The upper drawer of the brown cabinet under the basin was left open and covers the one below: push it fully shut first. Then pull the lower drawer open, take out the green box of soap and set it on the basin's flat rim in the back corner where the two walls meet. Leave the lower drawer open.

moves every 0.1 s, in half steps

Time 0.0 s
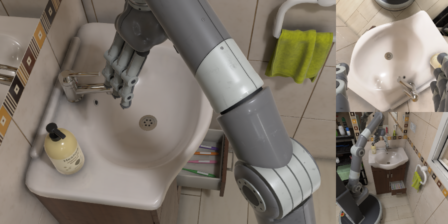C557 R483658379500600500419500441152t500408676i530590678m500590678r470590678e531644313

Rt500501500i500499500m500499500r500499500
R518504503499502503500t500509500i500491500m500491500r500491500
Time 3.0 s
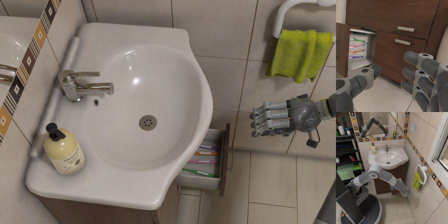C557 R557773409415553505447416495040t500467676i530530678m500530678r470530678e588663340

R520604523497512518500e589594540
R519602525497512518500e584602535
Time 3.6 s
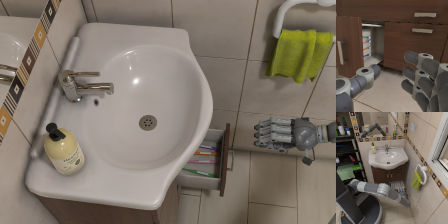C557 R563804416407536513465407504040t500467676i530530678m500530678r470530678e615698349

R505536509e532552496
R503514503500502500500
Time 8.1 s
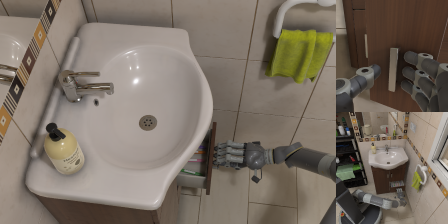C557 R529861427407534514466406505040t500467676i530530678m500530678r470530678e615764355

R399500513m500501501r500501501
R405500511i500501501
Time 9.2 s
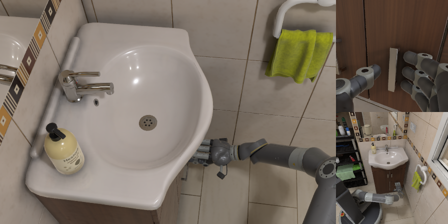C557 R500861432407534514466406505039t500467676i530529678m500529678r470529678e603767364

R497502499t500502500i500500501m500500501r500500501
R514502497501500502500t500504499i500499500m500499500r500499500e503496497
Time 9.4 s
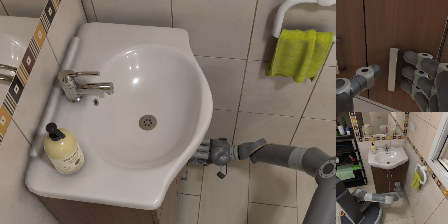C557 R501861431407534514467406505039t500468676i530530678m500530678r470530678e603767364

R536504494499500504500t500509498i500495499m500496499r500496499e518504490
R563512492501500508500t500514496i500491498m500492498r500492498e536522482
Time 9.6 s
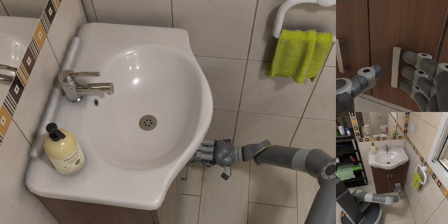C557 R506861431406532514469405505032t500472675i530527677m500527677r470527677e605768363

R571526491503500514500t500511497i500493499
R551556494503500514500t500495502i500503501m500502501r500502501
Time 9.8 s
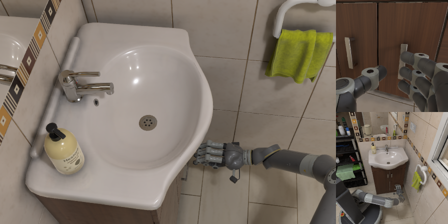C557 R513865430405526515474404504020t500480673i530522677m500523677r470523676e610773360

R524584496501500515500
R508598497501500515500
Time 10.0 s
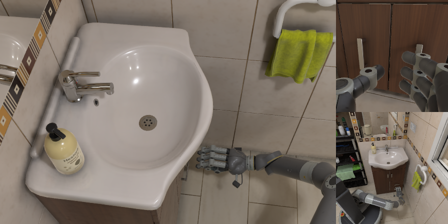C557 R515875429403521514479402503031t500473675i530527678m500527678r470527678e611784360

R502598499503500514500
R496592501502500512500e478618492
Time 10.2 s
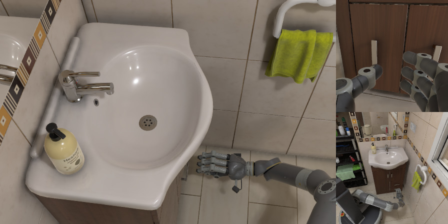C557 R515886429402515514485401502034t500470676i530528678m500528678r470528678e609797360

R488582502501500510500e479614482
R475558502500502506500e480588484
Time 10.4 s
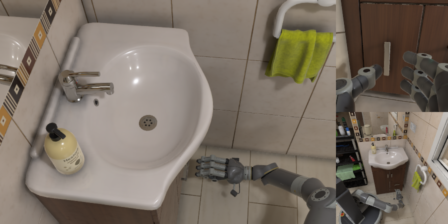C557 R513895429402512514488401502035t500470676i530528678m500528678r470528678e606811359

R462536506501502504500e473552494
R454516507
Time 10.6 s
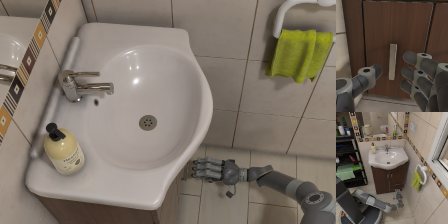C557 R508898430402510514490401501035t500470676i530528678m500528678r470528678e603817358

R449506506
R456500506
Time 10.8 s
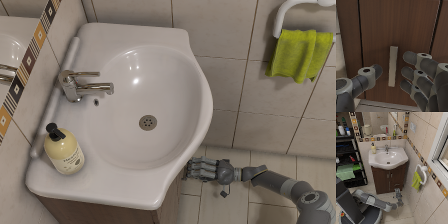C557 R503898431402510514490401501035t500470676i530528678m500528678r470528678e600819359

R466500505
R482500504
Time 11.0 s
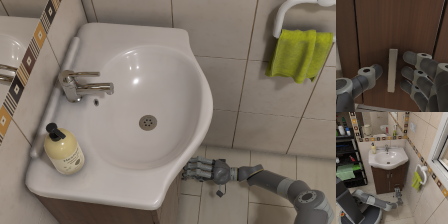C557 R500898432402510514490401501035t500470676i530528678m500528678r470528678e598819360

hold
hold
hold
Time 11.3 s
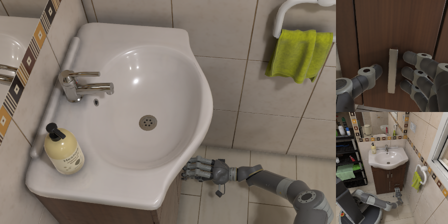C557 R500898432402511515489401501035t500470676i530528678m500528678r470528678e598819360

Rt500504500i500496500m500496500r500496500
Rt500505500i500495500m500495500r500495500
Rt500505500
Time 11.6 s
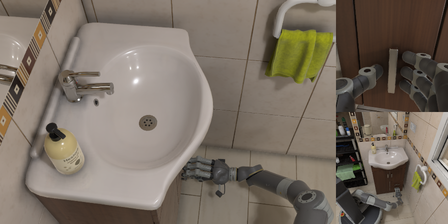C557 R500898432402511515489401501030t500472676i530526678m500525678r470525678e598819360

Rt500505500i500495500m500495500r500495500
Rt500505500i500495500m500495500r500495500
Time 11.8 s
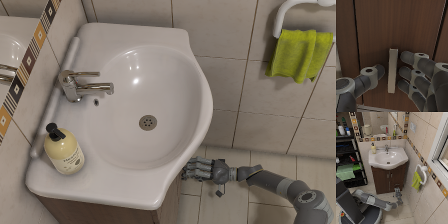C557 R500898432402511515489401501025t500475676i530523678m500523678r470523678e598819360

Rt500505500i500495500m500495500r500495500
Rt500505500i500495500m500495500r500495500
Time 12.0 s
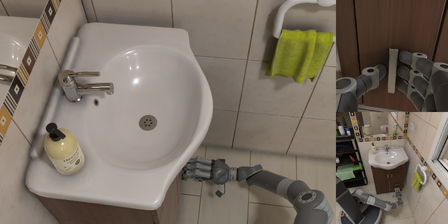C557 R500898432402511515489401501019t500478676i530520678m500520678r470520678e598819360

Rt500505500i500495500m500495500r500495500
Rt500505500i500495500m500495500r500495500
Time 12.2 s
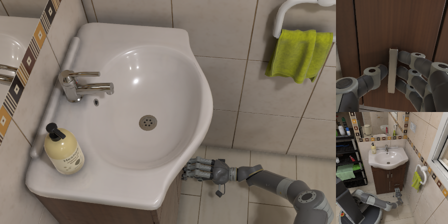C557 R500898432402511515489401501014t500480676i530517678m500517678r470517678e598819360

Rt500505500i500495500m500495500r500495500
R500500500t500501500i500499500m500499500r500499500
